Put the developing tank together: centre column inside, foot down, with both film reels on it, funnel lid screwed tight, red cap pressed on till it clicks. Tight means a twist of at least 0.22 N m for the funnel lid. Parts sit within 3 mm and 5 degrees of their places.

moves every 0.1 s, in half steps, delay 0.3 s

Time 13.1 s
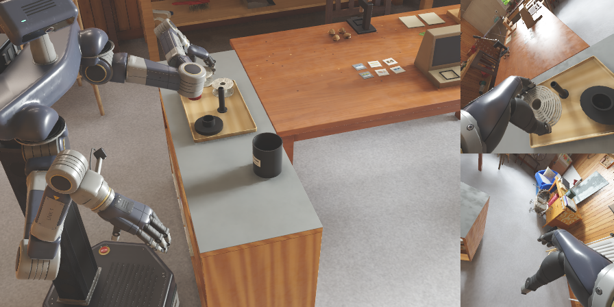C540 R441720443500600500599500487096t515488623i521606624m504606625r487607622l472604602e378735443 L463768695500600500408500461081t515501625i521403625m504407625r488409622l473408608e457726615

L536512491
L518518496
L506522500
L500522502
L498522502
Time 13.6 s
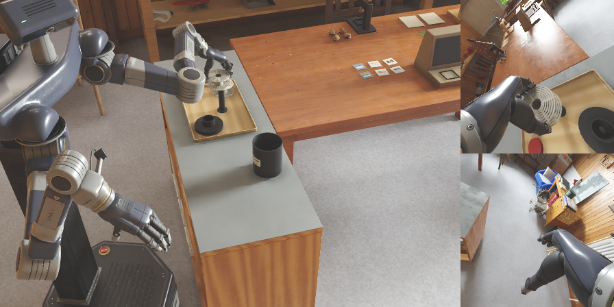C540 R441720443500600500599500487096t515488623i521606624m504606625r487607622l472604602e378735443 L478771691499600499408499460081t516501625i521403625m504407625r488409622l473408608e457727609

L498534500
L496548500e494518498
L498562502e492522498
L498570500e488532500
L498570500e486536500
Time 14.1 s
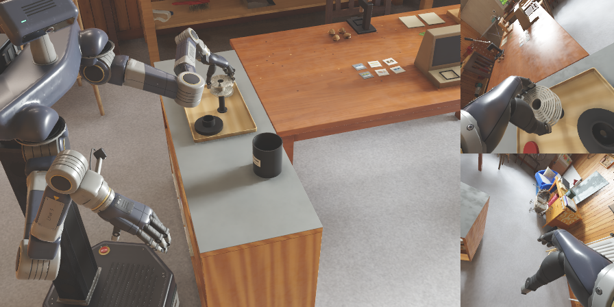C540 R441720443500600500599500487096t515488623i521606624m504606625r487607622l472604602e378735443 L479778690500600499408499460081t516501625i521403625m504407625r488409622l473408608e456730609

L498564500e488528502
L498546500500500500500
L498528500t500489501i499509502m500501500
L498512502t500496501i500503501m500501500l500499500
Lt500501500i500499500m500499500r500499500
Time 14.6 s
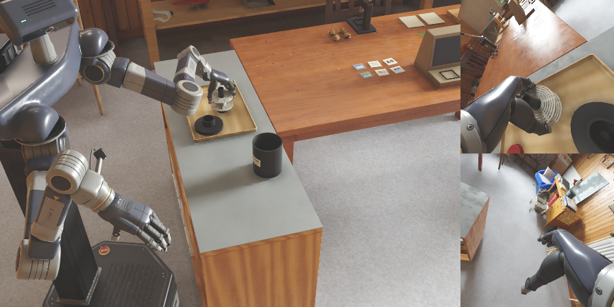C540 R441720443500600500599500487096t515488623i521606624m504606625r487607622l472604602e378735443 L478796690500600499408499461081t516501625i521403625m504407625r488409622l473408608e453738609

Lt500502500i500499500m500498500r500497500l500498499
Lt500502500i500497500m500496500r500496500l500497499
Lt500503500i500497500m500495500r500495500l500496498
Lt500508498i500493499m500489500r500487500l499489495
Li500495499m500490500l500492496
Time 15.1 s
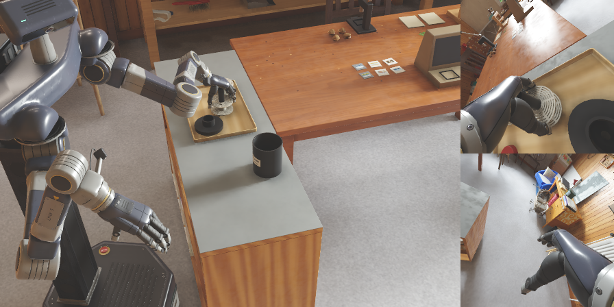C540 R441720443500600500599500487096t515488623i521606624m504606625r487607622l472604602e378735443 L478800691500600499408499461087t515504624i521399625m504405625r488406622l473406607e452740609

Lt500505499l499491496
Li500501500
hold
hold
hold
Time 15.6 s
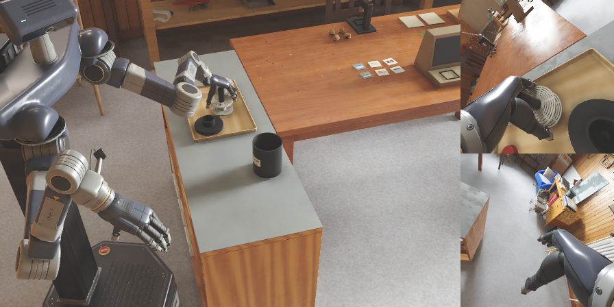C540 R441720443500600500599500487096t515488623i521606624m504606625r487607622l472604602e378735443 L478800691500600499408499461096t515512623i521393624m504394625r487393622l472397603e452740609

L500498502
L502492504
L502472504
L498450502
L498426502e516462498
L498408504
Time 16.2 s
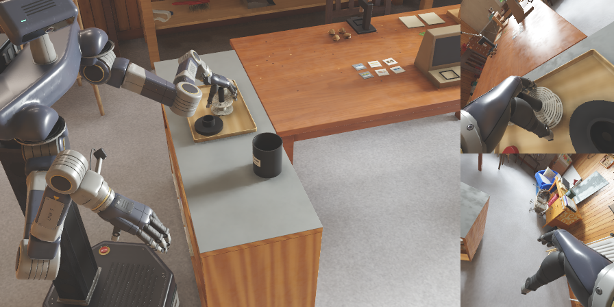C540 R441720443500600500599500487096t515488623i521606624m504606625r487607622l472604602e378735443 L479798691499600499408499461096t515512623i521394624m504394625r487393622l472397603e452739609

L498406514500498500500
L498418530502492500500
L499450558500480500500e513466536
L499482578500470500500
L501500588500464498500
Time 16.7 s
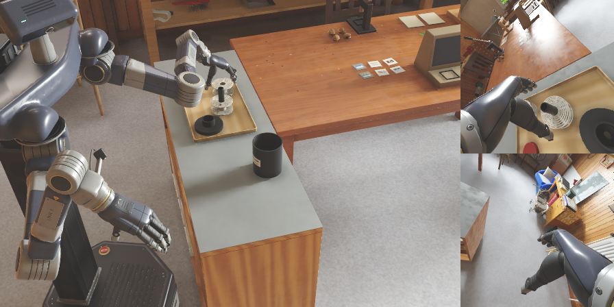C540 R441720443500600500599500487096t515488623i521606624m504606625r487607622l472604602e378735443 L479774694500600500409500458096t515512623i521394624m504394625r487393622l472397603e457729611

L501506588500464498500
L499512574500464500500e497500542
L499520558502466500500e496504526
L501544550502478500500e492516528
L501566544e487528536
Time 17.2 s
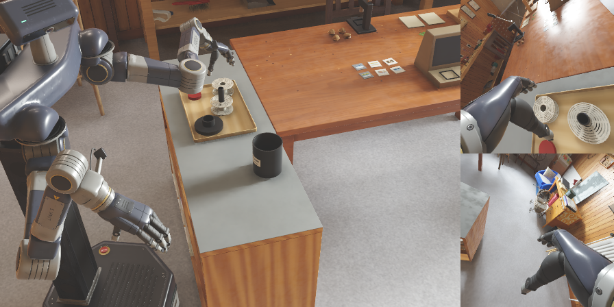C540 R441720443500600500599500487096t515488623i521606624m504606625r487607622l472604602e378735443 L479773714500600499425499434096t515512623i521394624m504394625r487393622l472397603e457726623

L498564528e486530524
L498548512e490524508
L498526502e496514500
hold
hold
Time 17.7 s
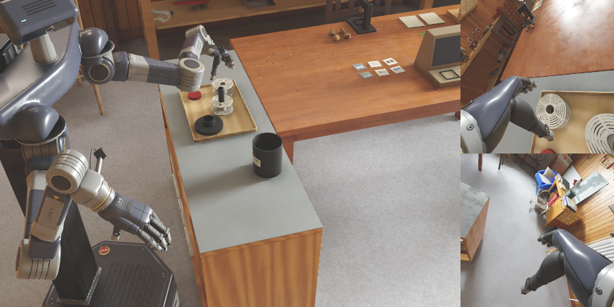C540 R441720444500600500599500487096t515488623i521606624m504606625r487607622l472604602e378735443 L479787726499600499434499425096t515512623i521394624m504394625r487393622l472397603e454731632

hold
hold
hold
hold
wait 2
L496498500
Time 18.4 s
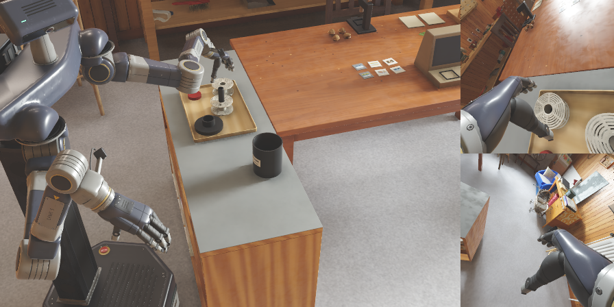C540 R441720443500600500599500487096t515488623i521606624m504606625r487607622l472604602e378735443 L479788725500600500434500425096t515512623i521394624m504394625r487393622l472397603e454732632

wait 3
L500516498
L500534496
L498542496
L498542498
L498538500
